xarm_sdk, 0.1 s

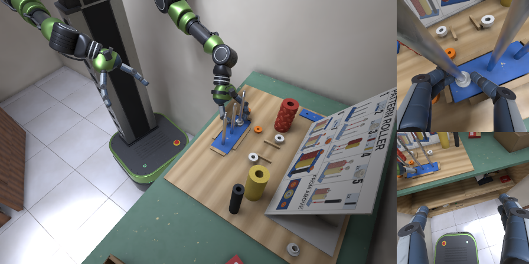R 359 -145 179, 70 0 -71, 1 -100 0, 126, tips 0 -75 146, 12 74 147, -12 74 147. L 635 136 41, 71 3 -70, -22 -94 -26, 25, tips 0 22 146, 12 -18 146, -12 -23 147. Base. Camera 967 -347 687, -48 40 -78, 67 74 -4
right.set_servo_cartesian([359.2, -144.6, 178.7, 179.8, -44.7, 0.6])
right.set_gripper_position(850)
right.move_thumb(0.0, -74.9, 145.6)
right.move_index(11.5, 73.7, 146.7)
right.move_middle(-11.5, 73.6, 146.7)
left.set_servo_cartesian([635.5, 136.0, 41.0, -159.5, -41.3, -26.8])
left.set_gripper_position(169)
left.move_thumb(0.0, 22.0, 145.6)
left.move_index(11.5, -18.0, 145.7)
left.move_middle(-11.5, -22.6, 147.0)
base.move(0.0, 0.0, 0.0)

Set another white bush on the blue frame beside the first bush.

right.set_servo_cartesian([359.1, -144.8, 178.7, 179.8, -44.8, 0.5])
left.set_servo_cartesian([635.3, 135.8, 41.3, -159.5, -41.3, -26.8])
left.set_gripper_position(189)
left.move_thumb(0.0, 23.5, 145.5)
left.move_index(11.5, -22.0, 146.7)
left.move_middle(-11.5, -22.5, 146.9)
